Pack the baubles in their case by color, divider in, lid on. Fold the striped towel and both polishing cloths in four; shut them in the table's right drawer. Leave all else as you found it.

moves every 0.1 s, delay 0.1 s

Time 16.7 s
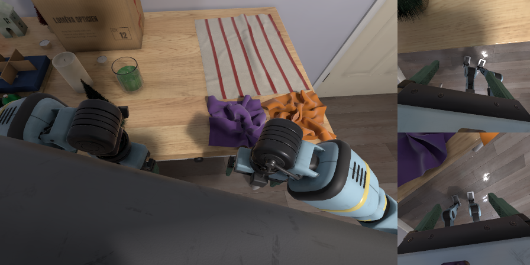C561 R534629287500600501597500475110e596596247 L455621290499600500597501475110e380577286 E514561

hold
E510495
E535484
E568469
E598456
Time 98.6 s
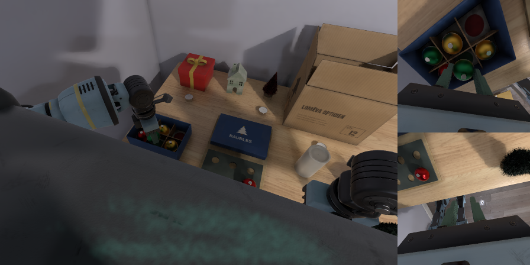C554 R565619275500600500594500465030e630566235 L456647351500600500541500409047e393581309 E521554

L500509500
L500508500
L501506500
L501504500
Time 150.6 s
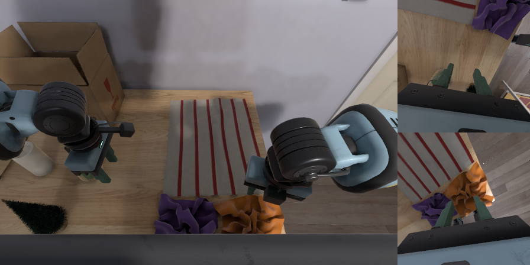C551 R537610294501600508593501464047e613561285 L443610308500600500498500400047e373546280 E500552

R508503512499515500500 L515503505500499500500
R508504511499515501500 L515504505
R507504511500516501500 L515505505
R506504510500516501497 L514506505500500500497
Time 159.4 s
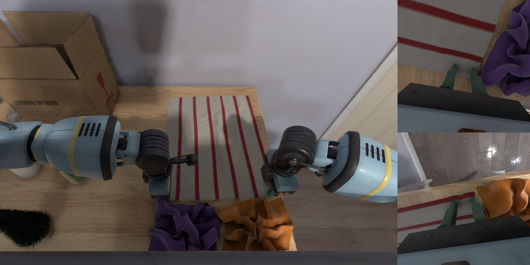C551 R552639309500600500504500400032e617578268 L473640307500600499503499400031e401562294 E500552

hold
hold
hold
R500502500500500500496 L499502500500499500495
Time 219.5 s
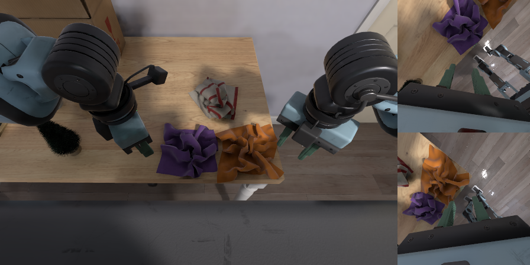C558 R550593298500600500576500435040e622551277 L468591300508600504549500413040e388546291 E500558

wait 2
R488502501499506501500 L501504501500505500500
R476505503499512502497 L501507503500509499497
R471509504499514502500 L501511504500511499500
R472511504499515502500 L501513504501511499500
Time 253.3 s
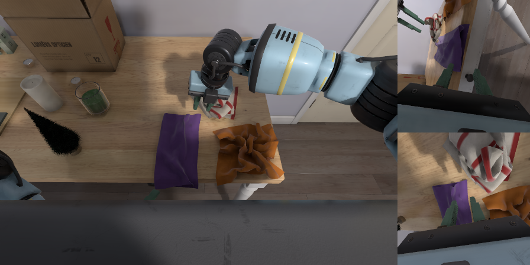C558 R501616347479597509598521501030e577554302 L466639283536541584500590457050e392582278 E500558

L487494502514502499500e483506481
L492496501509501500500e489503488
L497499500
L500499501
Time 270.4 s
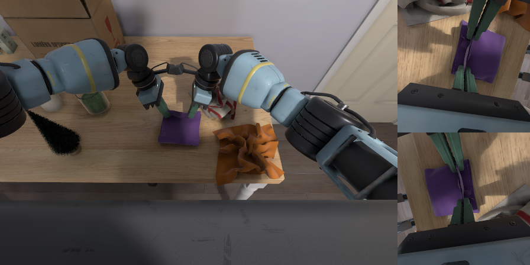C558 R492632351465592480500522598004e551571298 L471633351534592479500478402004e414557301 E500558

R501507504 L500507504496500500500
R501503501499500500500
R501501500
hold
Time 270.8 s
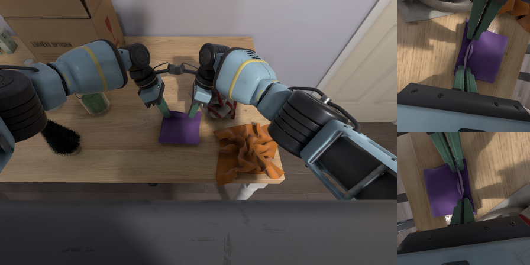C558 R492633352465591476500526597004e545568298 L471635352534591476500474403004e418559301 E500558

R500500501500500499500
hold
R500501502502500500500 L500501502502500500500
R500502503505500500509 L500501504505500500508
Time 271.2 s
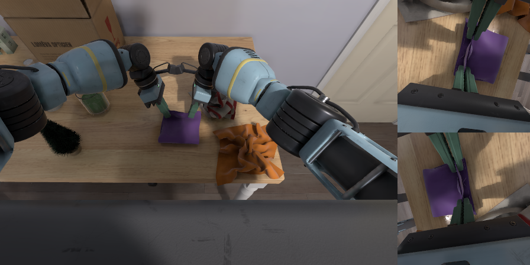C558 R492633352466591477500524597004e545568298 L471635352534591477500476403004e418559301 E500558

R501501505507500500500 L500500505507500500500
R500500505507500500519 L500499505507500500520e491493500
R500498506507500500500 L500498506507500500500
R500498506507500500500 L500498506507500500500
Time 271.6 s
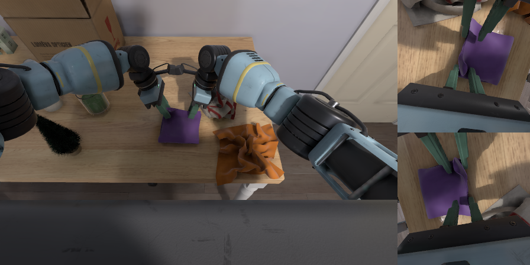C558 R492633354466593487500514599024e551571298 L471634355534593487500486401024e414556301 E500558

R500498507507500500500 L500498507507500500500
R499498508507500501500 L501497508507500500500
R500497509507500501500 L500496509507500500500
R500495507507500500504 L500495507507500500504
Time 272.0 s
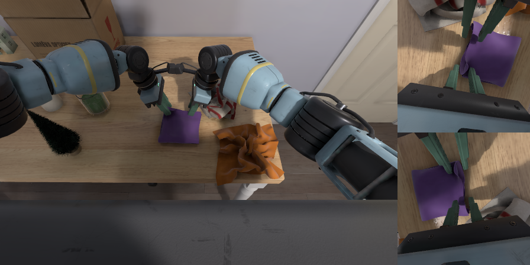C558 R492632358466594497500504600024e555572297 L471633358534594496500496400024e411555301 E500558

R499487504508500500500 L500487504508500500500
R500479499508500500500e523497502 L500479499508500500500
R502475492506498499500 L498474492506498501500
R504475487503496497500 L496476485503495502500
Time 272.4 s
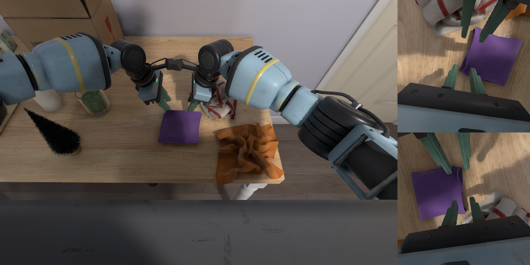C558 R492624357466594507499493600028e563571298 L471625357533594507501507400028e404549299 E500558

R505479485501494496500 L495479480501494503500e481477495
R504483485501494496503 L495484477500494503503e483478494
R503489488500491497500 L497489477499490502500
R502493491498486498500 L499493477497486501500
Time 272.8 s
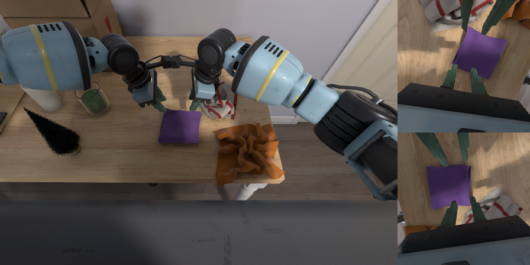C558 R494616351471596505488491599031e568569299 L469618348529595512513509401031e397540297 E500558

R502497493497484497500 L500497477496485501500
R501497494498484497500 L501497478497484501500
R500497494499484498500 L501497477497484501500
R501498495498484498500 L502498476497484501500
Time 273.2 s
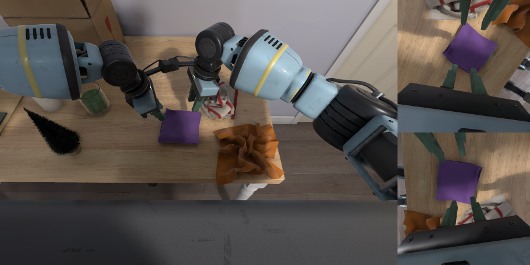C558 R494615348475597496464494593031e566566300 L469616338524596514535505407031e393537295 E500558

R502498496498484497500 L503498477497484501500e499492499
R501498496499484497500 L503499478496484501500
R501498495499484498500 L503499480496484501500
R502500495498485498500 L503500481497484501500
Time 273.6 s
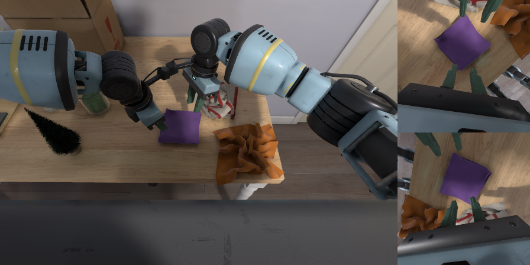C558 R495614346480597488443498582031e562564301 L470616328519597515557501418031e393535295 E500558

R501500495499485498500 L504500483498486501500
R500500495500485499500 L504500484498489500500
R500500495501485500500 L504500485499491500500
R499500496501485500500 L505500485499491500500e503498502
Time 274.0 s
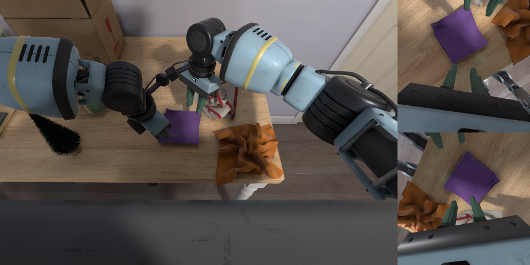C558 R495614344485598484425499567031e560563301 L472616321516598515571500430031e394535295 E500558

R498500495501485499500 L506501485499491501500e506498504
R498500495501485499500 L505501485499491501500e507499504
R498501495501486500500 L505501485499491500500e506501503
R497501495501486500500 L506500486499491500500e506502503
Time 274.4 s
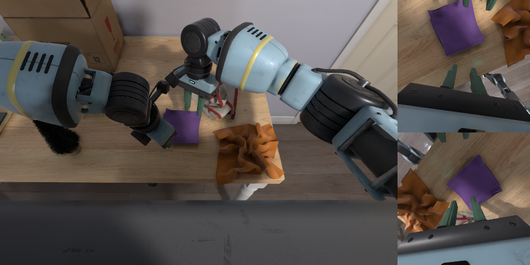C558 R494614342489598483412499548031e558562301 L474616315513598516580500440031e396535297 E500558

R497501495500485500500 L507501486499491500500
R497501496500485500500 L507501487499491501500
R497502495501485500500 L507502488499491501500
R496502495501485499500 L508502488499491500500
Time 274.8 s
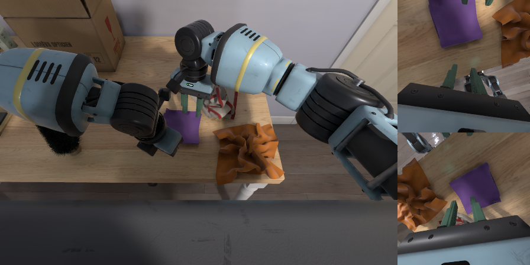C558 R493615340493598482404499527031e556562301 L477616309509598517588500452031e400536299 E500558

R495501495501485499500e494495501 L508502488499491500500
R494501495501486500500e494495501 L508502489499491500500
R495502496501486500500 L509503490499491500500
R495503495501485500500 L509503490499491501500
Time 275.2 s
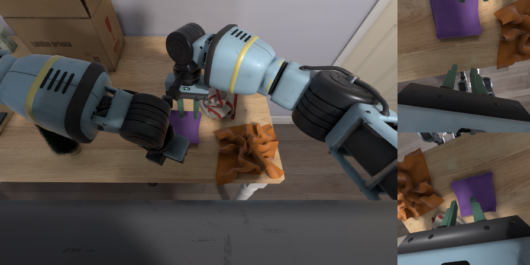C558 R490616338498598483400499505031e553560302 L481617304507598516594499465031e405539301 E500558

R494504495501485500500 L509503491499491501500
R494503495501485500500 L510503493499491500500
R494503495501486499500 L510504493499491500500
R494504495501486499500 L509504494499492501500
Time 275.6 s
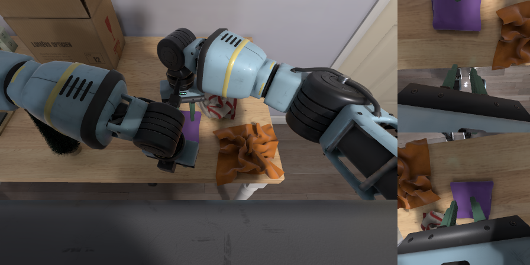C558 R488617336503599484402500483031e550560301 L485619301504599516598500478031e411541302 E500558

R496503497500491500500 L506502496500495500500
R498501499 L502501499500498500500
hold
R499500500500500500500 L500500500
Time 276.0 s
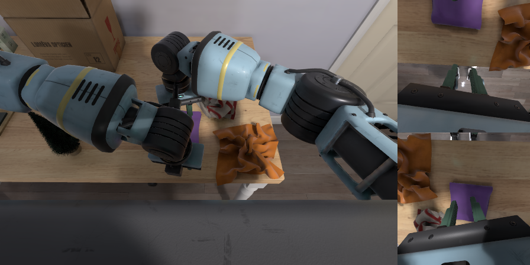C558 R487618335504599485403500475031e549561301 L487619300502599515598500483031e413543303 E500558

R500500500
hold
B500497500
B500490500
B500482500
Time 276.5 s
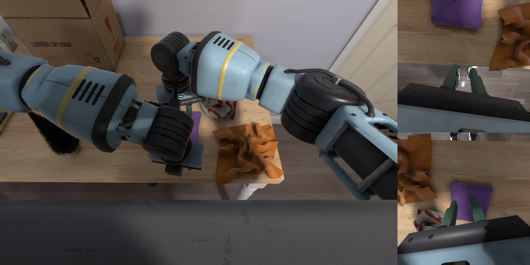C558 R487618335504599485403500475031e549561301 L487619300503599515598500482031e414543303 E500558

B500476500
B500471500
B500468500
B500467500
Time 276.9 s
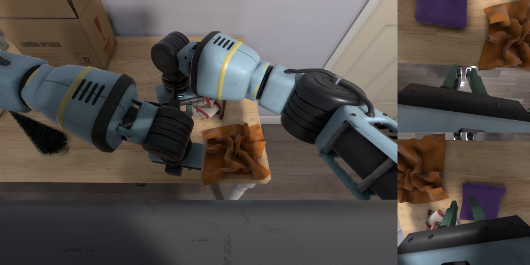C558 R487618335504599485403500475031e549561301 L487619300503599515598500482031e413543303 E500558

B500469500
B500473500
B500477500
B500484500
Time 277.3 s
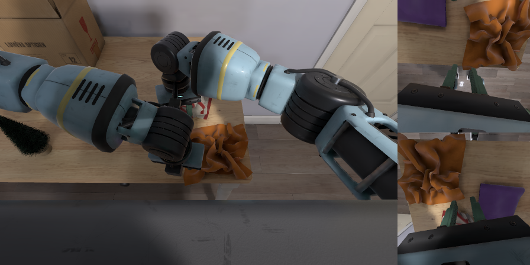C558 R487618335504599485403500475031e548561301 L486619300502599515598500483031e413543303 E500558

B500491500
hold
hold
hold
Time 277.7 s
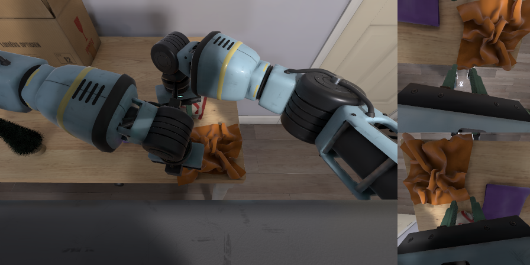C558 R487618335504599485403500475031e549561301 L487619300502599515598500483031e413543303 E500558

hold
hold
hold
hold
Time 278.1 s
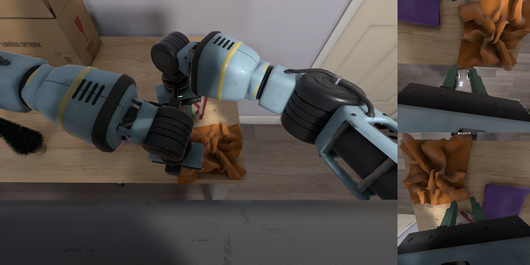C558 R487618335504599485403500475031e548561301 L487619300502599515598500483031e413543303 E500558

R501519501 L499518501500499500500
R502536501 L499535502500498500500
R502538501 L498537502500498500500
R501528501 L499528502
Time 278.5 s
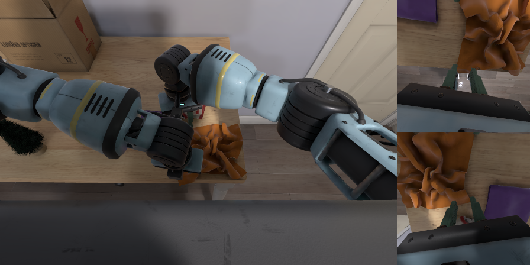C558 R487630335504599484403500475031e547566299 L486631300502599515599500485031e414550302 E500558

R501520500 L499520500500499499500e503510499
R500514500 L500514500e503506499
R500509500 L500509501
R500506500 L500506500
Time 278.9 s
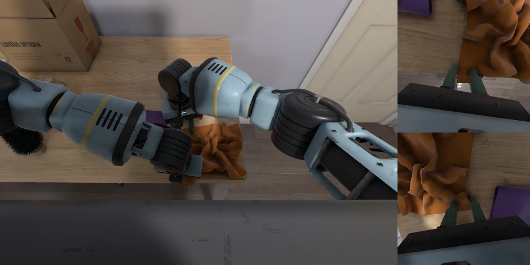C558 R487636335504599484403500475031e545569297 L486638301503599515599500486031e414554302 E500558

hold
hold
L500502500
L500502500500500501500
hold
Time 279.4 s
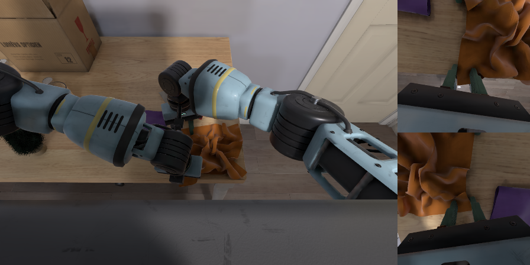C558 R487637335504599485403500475031e545569298 L486638301503599515599499486030e415554302 E500558

hold
hold
R500502500500500500490 L499502500500500500490
L499502500500500500490
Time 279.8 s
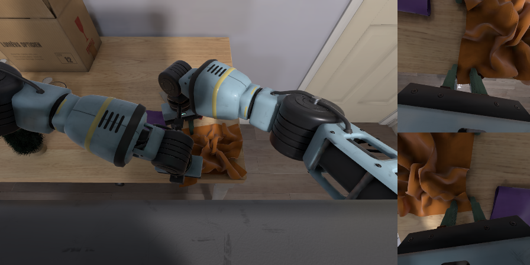C558 R487637335504599485403500475031e545569298 L486638301502599516599500486030e415554302 E500558

hold
L499502500
R500502500500500500492 L499502500500500501492
hold
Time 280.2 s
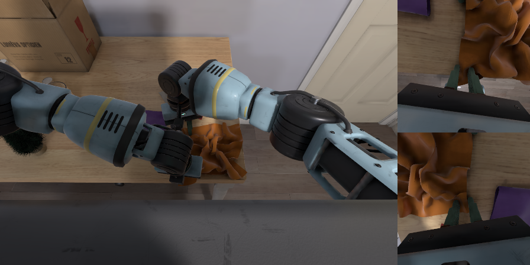C558 R487637335504599485403500475015e545569298 L486638301503599516599500485019e415554302 E500558

hold
hold
R500502500500500500493 L499502500500500500494
R500502500500500500493 L499502500500500500494
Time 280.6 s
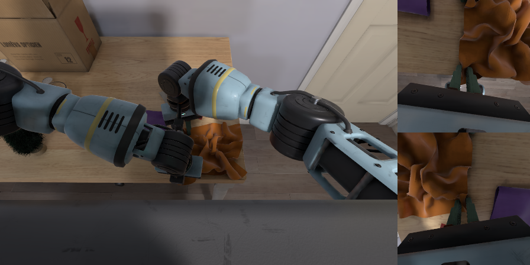C558 R487637335504599485403500475004e545569298 L486638301503599516599500485007e415554302 E500558

R501502500500500500495
hold
hold
hold
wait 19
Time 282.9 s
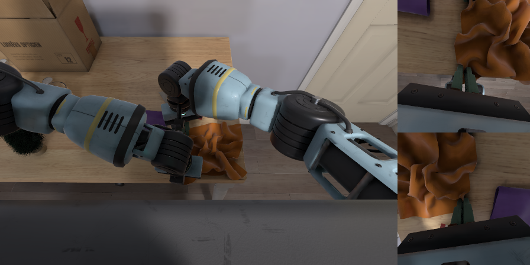C558 R487637335504599485403500474002e545569298 L486638301503599516599500485007e415554302 E500558

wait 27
R501490501500501500500 L500490499499499501500
R502477501500503500500 L502478498498498501500
R502469502501504501500 L505471498499497500500
R503471501501504501500 L506471497499497500500e503483504
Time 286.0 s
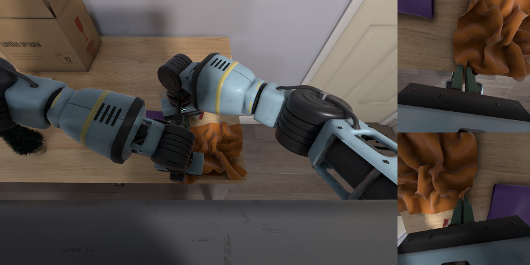C558 R488629336503599486402500478002e549566299 L487630300502599515599500488007e415550302 E500558

R504471503501504500500e510485507 L507471497499498500500e505481504
R505470504501504500500 L508470498499498500500
R507469506501504500500 L508469498498498501500
R509470507500504500500 L509469496498498501500
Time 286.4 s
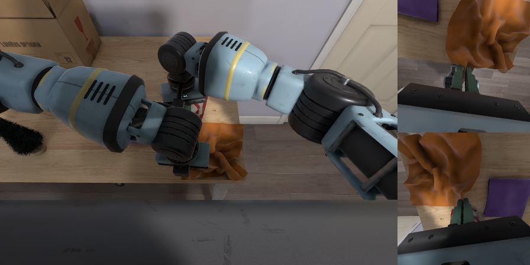C558 R490615337502599488401500484002e554560302 L490617299501599513600500491007e417543304 E500558

R511469509500504500500 L510469496499498500500
R511469509501504500500 L510470498499497500500
R510469509501504500500 L510469498499497500500e508481502
R509469509501504500500 L510468498499498500500e508479501
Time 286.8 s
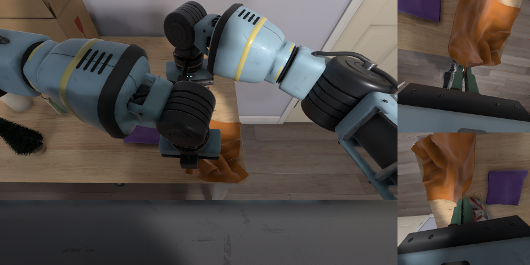C558 R495601341501599489401500490002e557553304 L495603298501599511600500495007e420535305 E500558

R509468509502503500500 L509468499e507481500
R509468508503503500500 L509469500500499500500e507482500
R509469508503503500500 L508469500500498500500e508481499
R509468508502503500500 L508468500
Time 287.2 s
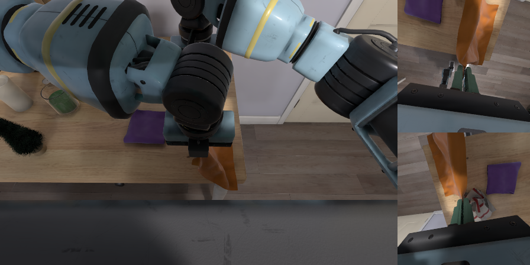C558 R499588345501600493400500494002e560546305 L499589297500599511600500497007e424527305 E500558

R508466509502503500500e506473501 L509467500501499500500
R509469508503503500500e507472502 L509468499
R509467508503503500500e506476500 L508467500500499500500
R508469507502503500500e504478499 L508470500500499500500
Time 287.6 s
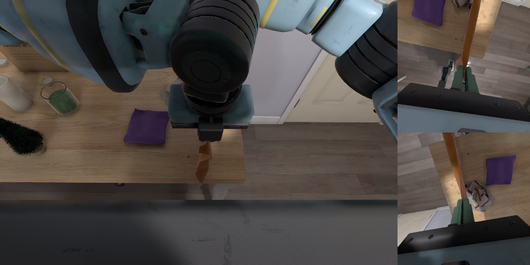C558 R503573348500600497400500499002e563535305 L502574297500599512600500499007e427519304 E500558

R505481506502502500500e503484499 L505482499
L501494499
hold
hold
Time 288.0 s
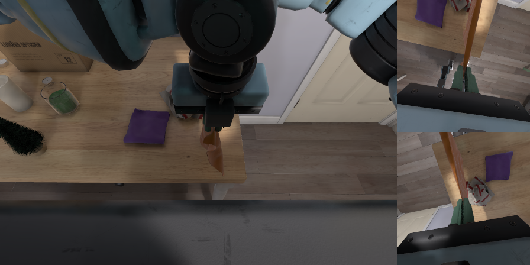C558 R504568349500600498400500500002e563531305 L504569298500599512600500499007e428516303 E500558

L500501498
hold
hold
hold
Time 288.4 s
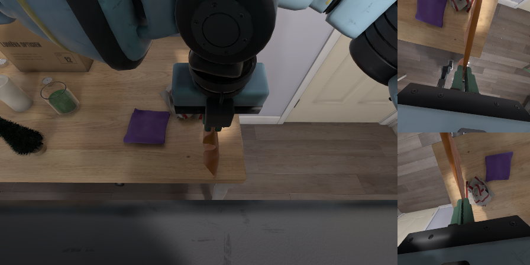C558 R504568349500600498400500500002e563531305 L504569298500599513600500499007e428516303 E500558

hold
hold
hold
hold
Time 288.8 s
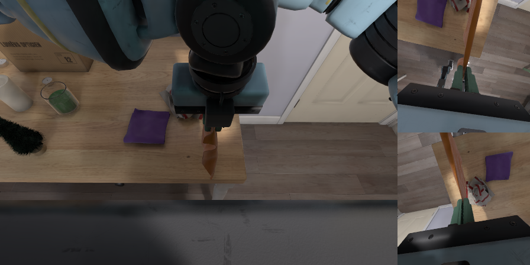C558 R504568349500600498400500500002e563531305 L504569298500599513600500499007e428516303 E500558

hold
hold
hold
hold
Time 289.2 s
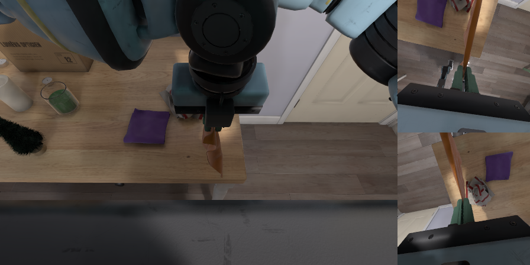C558 R504568349500600498400500500002e563531305 L504569298500599513600500499007e428516303 E500558

hold
hold
hold
hold
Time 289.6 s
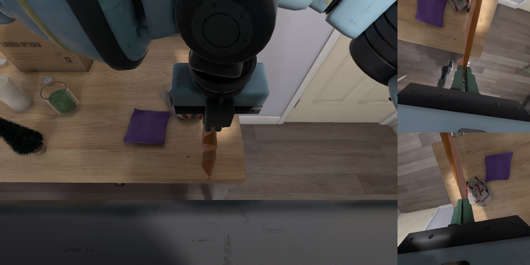C558 R504568349500600498400500500002e563531305 L504569298500599513600500499007e428516303 E500558

hold
hold
hold
hold
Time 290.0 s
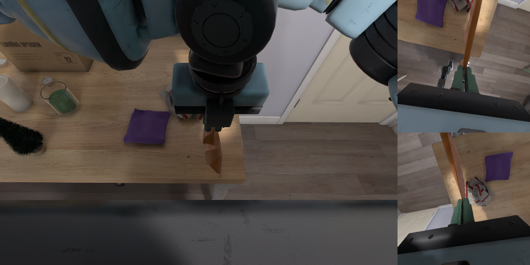C558 R504568349500600498400500500002e563531305 L504569298500599513600500499007e428516303 E500558

hold
hold
hold
hold
